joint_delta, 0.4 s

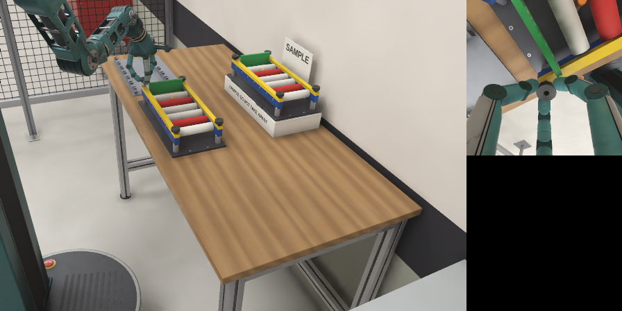R joints -65 22 83 -14 -67 -160, 308 432 103, 0 0 -100, -70 -71 0, 22, tips 0 -17 152, 20 11 152, -16 9 152. Torso joints 773. Base. Camera 346 -976 756, 18 80 -57, 98 -17 7

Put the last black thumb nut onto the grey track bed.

R500499489498512504485t501509496i485492493m514496494 B500500500
